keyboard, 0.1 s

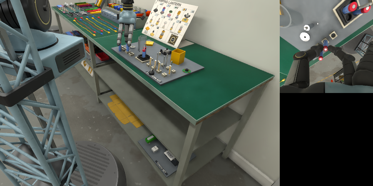R -66 391 1079, -1 100 -7, -13 -7 -99, 11, tips 0 -21 177, 30 126 155, 0 14 176, -30 126 155. Camera 1288, 1 60 80, 100 -2 0

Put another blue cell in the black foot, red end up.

> r3 x11
